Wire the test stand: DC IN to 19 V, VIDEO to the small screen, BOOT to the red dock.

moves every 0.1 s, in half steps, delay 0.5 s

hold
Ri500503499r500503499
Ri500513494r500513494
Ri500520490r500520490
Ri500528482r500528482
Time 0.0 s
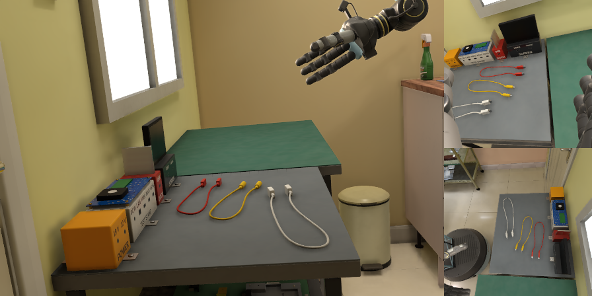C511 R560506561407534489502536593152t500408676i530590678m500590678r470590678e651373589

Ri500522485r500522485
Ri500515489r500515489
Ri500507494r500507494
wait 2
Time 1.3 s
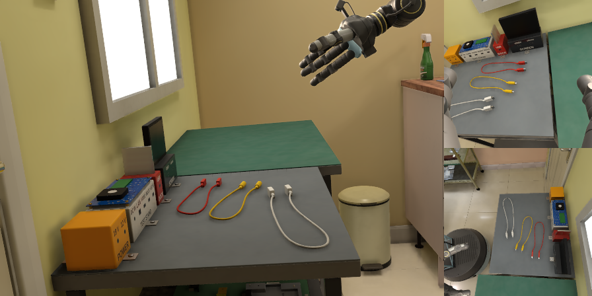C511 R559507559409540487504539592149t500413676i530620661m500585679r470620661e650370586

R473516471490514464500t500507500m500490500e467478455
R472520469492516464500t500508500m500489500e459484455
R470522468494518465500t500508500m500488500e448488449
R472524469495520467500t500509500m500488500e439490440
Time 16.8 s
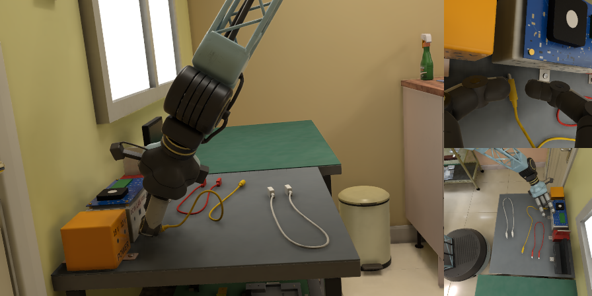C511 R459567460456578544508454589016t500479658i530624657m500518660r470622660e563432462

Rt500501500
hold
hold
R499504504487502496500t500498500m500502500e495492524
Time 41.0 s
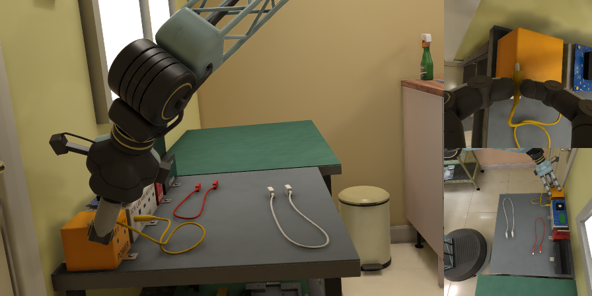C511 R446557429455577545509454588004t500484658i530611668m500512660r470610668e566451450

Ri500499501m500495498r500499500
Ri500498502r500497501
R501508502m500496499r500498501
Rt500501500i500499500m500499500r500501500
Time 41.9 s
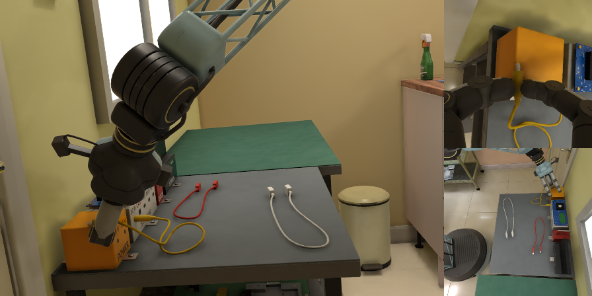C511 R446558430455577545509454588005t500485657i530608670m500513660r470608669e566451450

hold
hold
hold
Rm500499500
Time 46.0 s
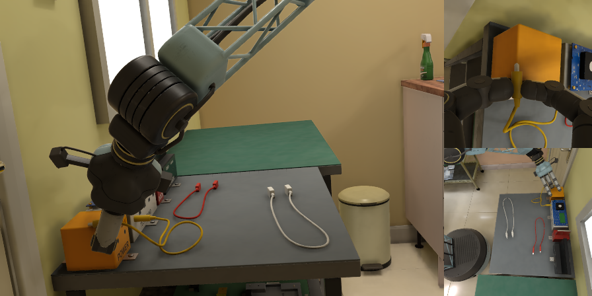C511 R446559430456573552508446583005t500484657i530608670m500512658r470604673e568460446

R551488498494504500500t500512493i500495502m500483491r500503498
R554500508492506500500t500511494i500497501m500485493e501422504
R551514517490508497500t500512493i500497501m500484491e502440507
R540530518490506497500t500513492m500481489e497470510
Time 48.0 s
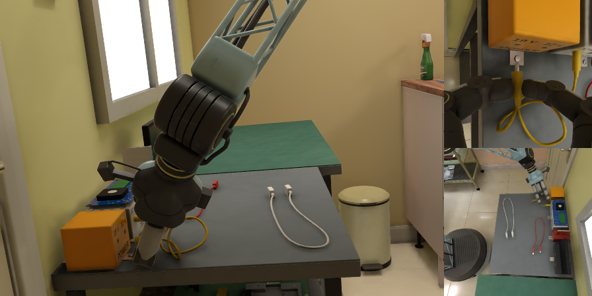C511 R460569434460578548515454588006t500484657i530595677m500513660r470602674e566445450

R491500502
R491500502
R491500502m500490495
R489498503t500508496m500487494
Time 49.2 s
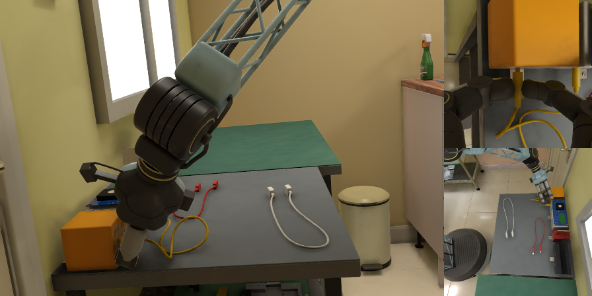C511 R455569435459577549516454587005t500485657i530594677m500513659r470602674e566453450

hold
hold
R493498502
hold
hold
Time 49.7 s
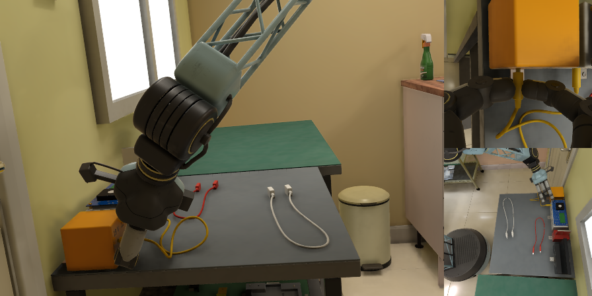C511 R454569435459577549516454587005t500485656i530594677m500513659r470602674e566454450

R496498501
R498500499
R501500498
R502500499
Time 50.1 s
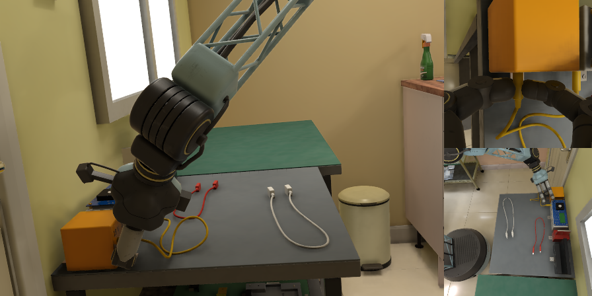C511 R453569435459577549516454587005t500485656i530594677m500513659r470602674e566455450

hold
Rt500509495i500499500m500484492
Rt500506497i500497501m500489496r500504498
Rt500505497i500498500m500491496r500505497
Rt500504498i500499500m500493497r500503498
Rt500502499i500501500m500497499r500499501
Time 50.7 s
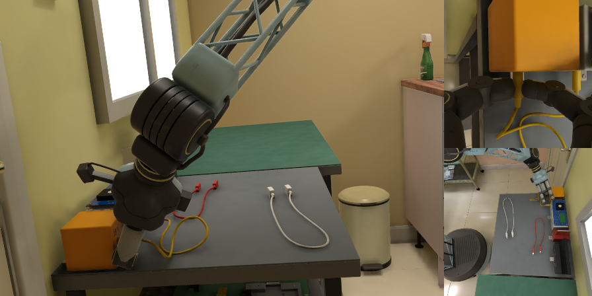C511 R453569435459577549516454587005t500485657i530594677m500513659r470602674e566454450

Rt500500499m500499500r500497502
Rt500499499i500501500m500500499
Rm500500499
Rt500499499m500500499
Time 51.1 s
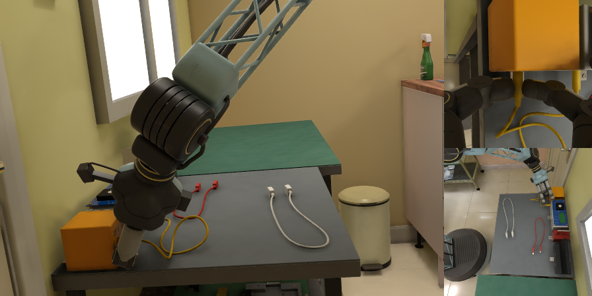C511 R454569435459577549516454587006t500485657i530592677m500514660r470606672e566454450

Rt500497500i500506497m500502499r500503498
hold
Rt500498500r500503498
hold
Ri500510494r500508494
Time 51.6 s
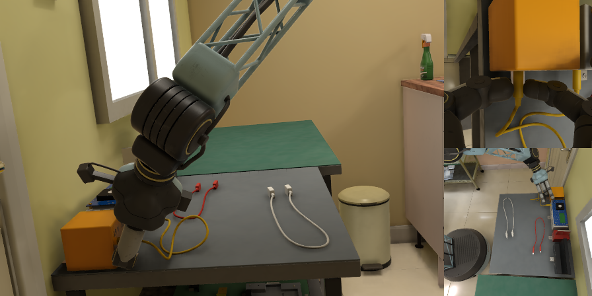C511 R454569435459577549516454587009t500483657i530593677m500516660r470603673e566454450

Rt500500501i500516490m500500501r500511493
Ri500516490r500517488
R502496501i500513491r500514490
R509476497500504500500i500510493r500509493
R520458497499508502500i500509493r500505496
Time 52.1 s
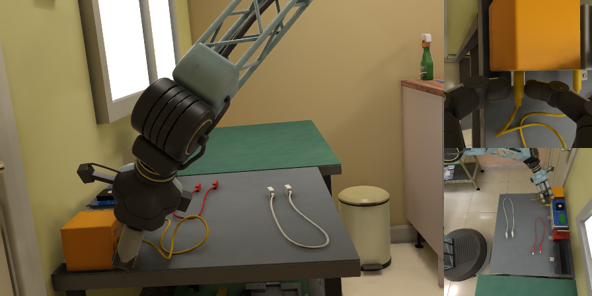C511 R454569435459577549516454587013t500481657i530599674m500517659r470603673e566454450

R538456513499518504500r500506494
R552470536500530506500r500506495
R557482548502536509500e506452495
R558486551502538509500r500505496
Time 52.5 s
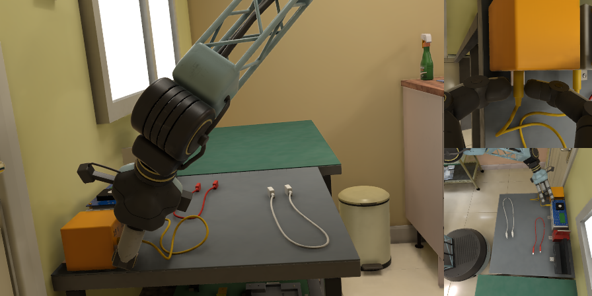C511 R454569435459577549516454587014t500481658i530615664m500517660r470616665e566454450

R556486550502540509500
R556490552502540507500r500501498
R556494552500540506500
R556492552500538506500
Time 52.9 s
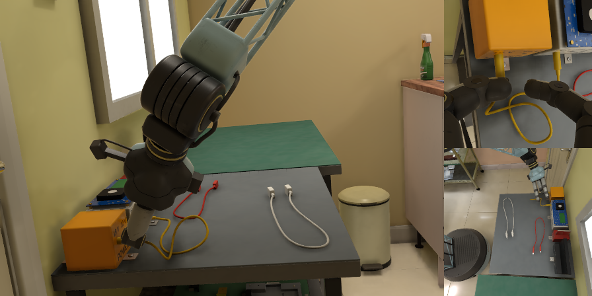C511 R461561438463576553529455585013t500481658i530624658m500517660r470621661e566442450

R553490553502538507500
R555494554502540507500r500500501
R553496553502540509500
R553496553502538509500r500500501e497482516
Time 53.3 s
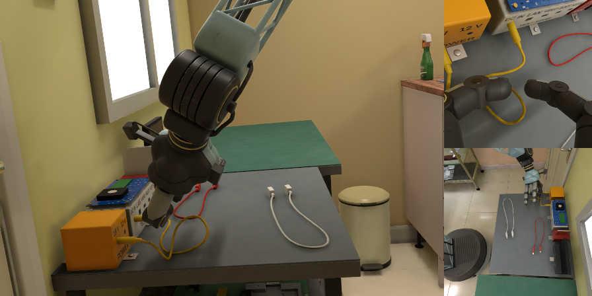C511 R472559447472574561551457575013t500481658i530624657m500517660r470625657e567433451

R555498554500538506500e499480518
R553498553500540506500
R552498555500540508500r500501499
R554500556502538509500
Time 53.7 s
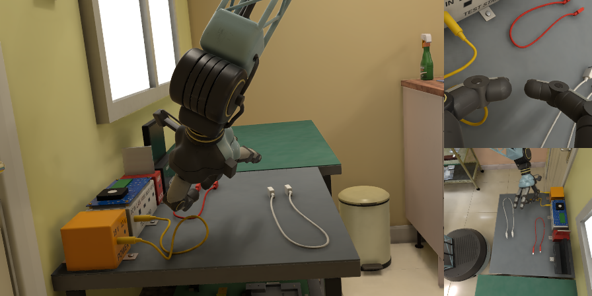C511 R485557459487573568574462555013t500481658i530624657m500517660r470625656e566428454

R554500556502538507500
R552502555500538506500
R551504555500536506500
R547506552500532506500
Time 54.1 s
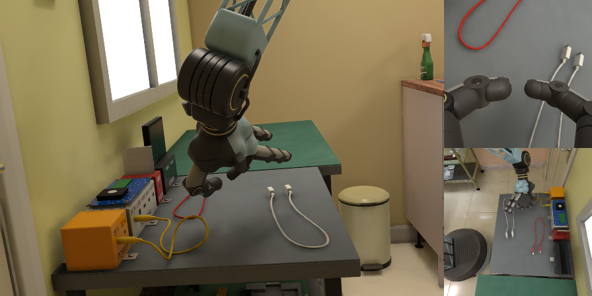C511 R497557471502572569589467532013t500481658i530624657m500517660r470624658e566423458

R538510541501524504500
R529512529499514502500
R516508515500506500500
hold
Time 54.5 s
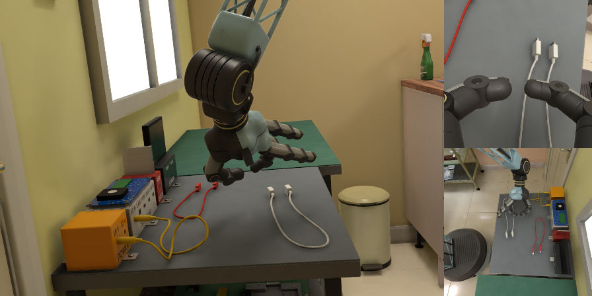C511 R509557482516572567596473506013t500481658i530624657m500517660r470623658e565418465

R500500500
hold
Rr500501499
Rt500510505i500486511m500495503r500488510
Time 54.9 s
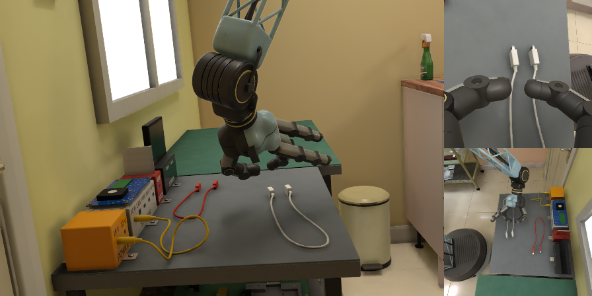C511 R518559491524573564597477489013t500481658i530624657m500517660r470623658e564416471

Rt500531510i500451528m500496518r500455526
Rt500550507i500416532m500497526r500420531
Rt500560492i500407521m500502523r500412522
Rt500545489i500434508m500493510r500434508
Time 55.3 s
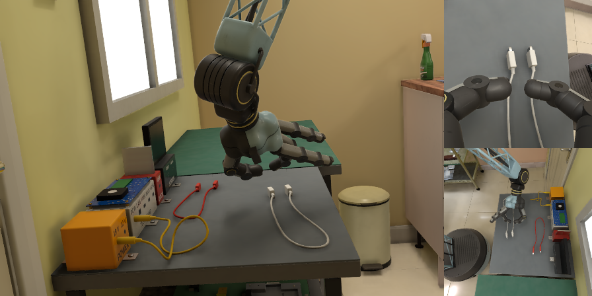C511 R518559492525573564597477488013t500481658i530624657m500517660r470623658e564416472

Rt500535482m500487501
Rt500518487i500487499m500481499r500485499
Rt500511491i500454482m500444486r500460486
Rt500502492i500417415m500398419r500416421
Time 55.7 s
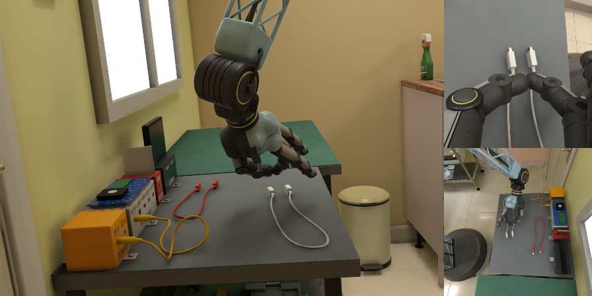C511 R518559492525573564597477488000t500508673i530568687m500523684r470570687e564416472

Rt500490491i500448354m500420354r500441354
Rt500488488i500511356m500458338r500511350
Rt500493489i500545412m500469340r500545403
Rt500499492m500479343
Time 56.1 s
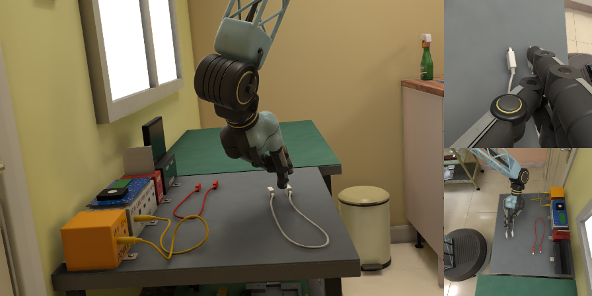C511 R518559492525573564597477488000t500526673i530519691m500541691r470521690e564416472

Rt500505493
Rt500510491m500492347
Rt500510494i500540472m500477356r500542471
Rt500514496m500451405
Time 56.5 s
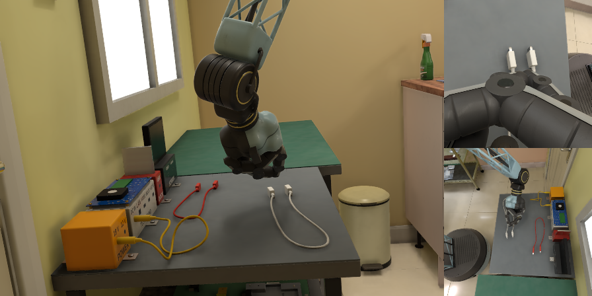C511 R518559491525573564597477488000t500497674i530450556m500509684r470450554e564416472

Rm500471471r500542471
Rt500517497m500509501r500542471
Rt500517497
Rt500513498m500508501
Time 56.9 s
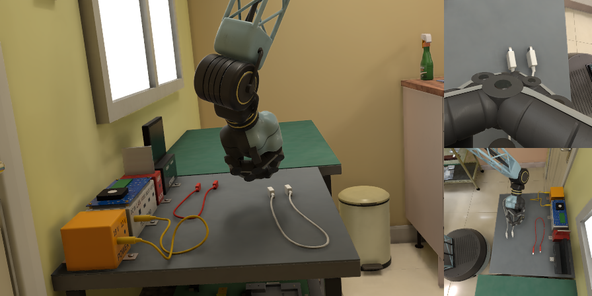C511 R518559492525573564597477488000t500484670i530451555m500497680r470450553e564416472

Rt500509498m500507500
Rm500507500
Rt500505499m500507500
Rm500507499
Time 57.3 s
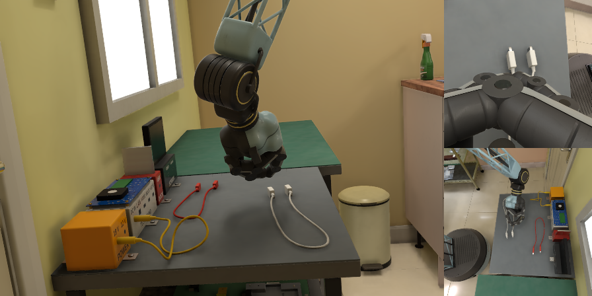C511 R518559492525573564597477488000t500489668i530451555m500504680r470450553e564416472

Rm500506499
Rt500502500m500506499
Rt500501500m500506499
Rt500499499m500506499
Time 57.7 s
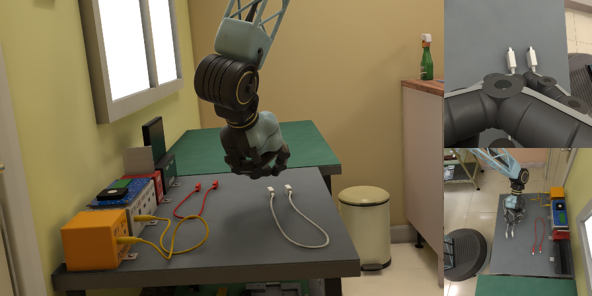C511 R518559492525573564597477488000t500497668i530451555m500515682r470450553e564416472

Rt500491501m500506499
Rm500504498
Rt500491501
Rt500491501
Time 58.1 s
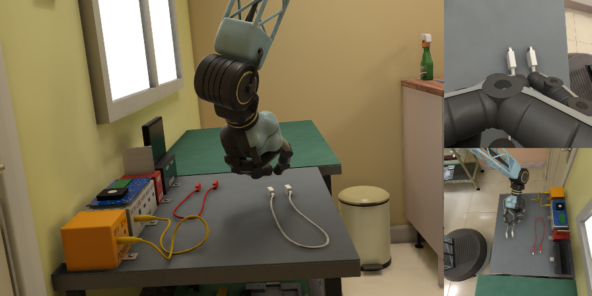C511 R518559492525573564597477488000t500501667i530451555m500522681r470450553e564416472

Rt500491500
Rt500494499
Rt500498499
Rt500501498
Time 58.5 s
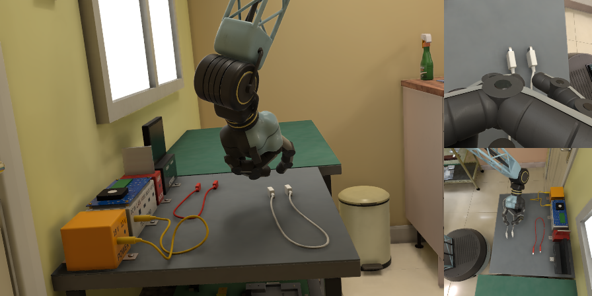C511 R518559492525573564597477488010t500494668i530451555m500528679r470450553e564416472

Rt500502498
hold
hold
R500514513
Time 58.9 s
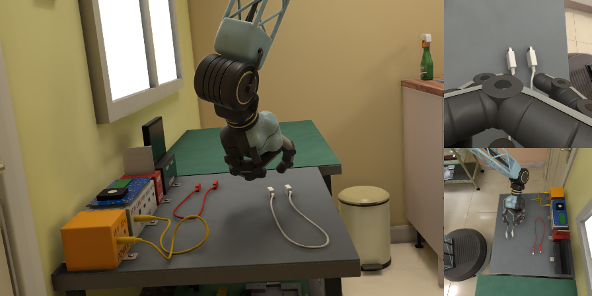C511 R518559492525573564597477488019t500486667i530451555m500529678r470450553e564416472

R499528525498502499500
R500538534e490526512
R498538535498502501500t500499500
R502542530
R500540527
R499534518
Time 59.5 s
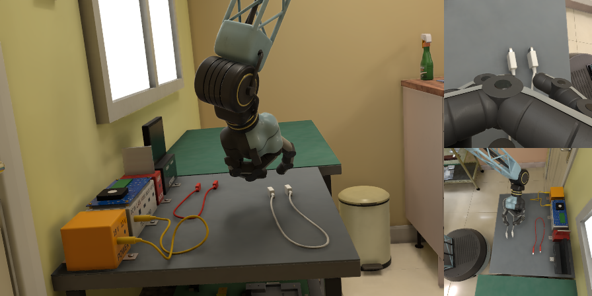C511 R518561493525573564597477488017t500488665i530451555m500529678r470450553e564417472

R500524508
R501512502
hold
hold
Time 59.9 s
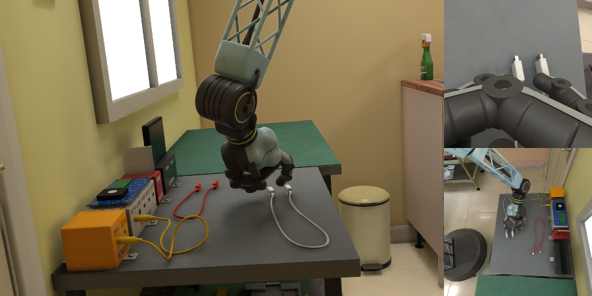C511 R518569499526574562596477487018t500488665i530451555m500529678r470450553e562423475

R500500500
Rt500513498m500493500
Rt500514497m500487496
R500500500m500487496
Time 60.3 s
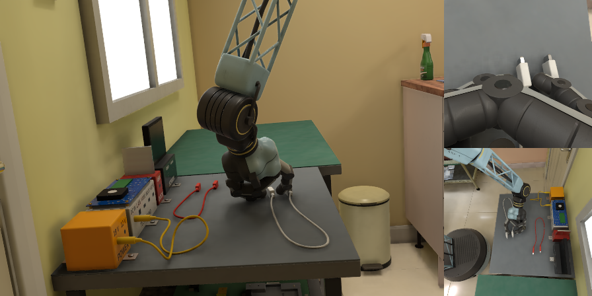C511 R518574502526574562596477487018t500487665i530451555m500529678r470450553e561427476

Rt500509497m500487496
Rt500512493m500487496
Rt500513492
Rt500513492
Rt500513492
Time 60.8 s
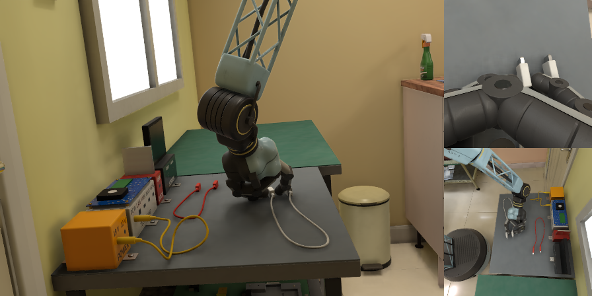C511 R518574502526574562596477487006t500495664i530451555m500524678r470450553e561427476

hold
Rt500510493
hold
hold
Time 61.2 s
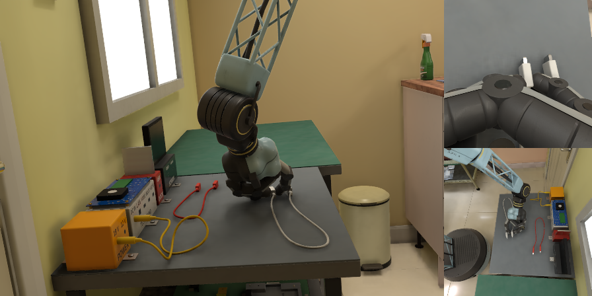C511 R518574502526574562596477487004t500497665i530451555m500525678r470450553e561427476

R498488499
R498474499
R494462498
R490456497
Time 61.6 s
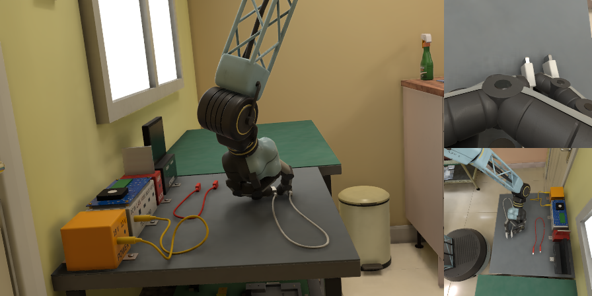C511 R518574502526574562596477487004t500501664i530451555m500528678r470450553e561427476

R488460497
R490468497
R494482498
hold
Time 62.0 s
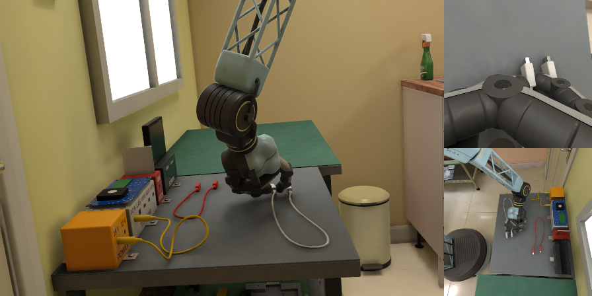C511 R518573502526574562596477487004t500501663i530451555m500528678r470450553e561425476

hold
R497492497495496503500
R493486496488490507500
R487484494478484510500
